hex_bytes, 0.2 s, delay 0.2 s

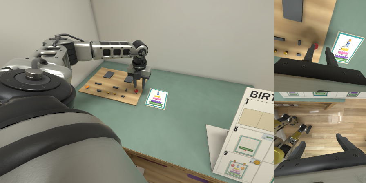R 388 287 -104, 0 100 0, 100 0 -7, 100. L 12 420 484, 1 100 -1, 95 -1 -31, 35. Base. Head 49 44. Camera 1324, 0 69 72, 100 0 0

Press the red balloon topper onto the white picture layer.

80080080080080080017F7FD7F3831800800800AE5800800800800800
